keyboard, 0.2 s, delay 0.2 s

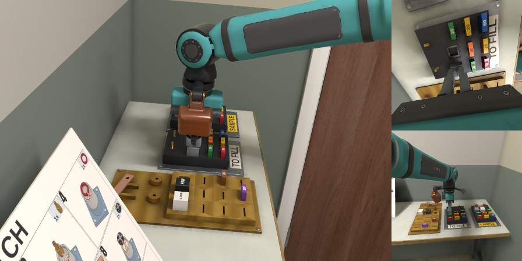R 29 458 828, 0 100 0, 100 0 -4, 12. Camera 521, 3 46 89, 100 -7 0

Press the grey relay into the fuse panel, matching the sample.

> a2 r9 s21 x1
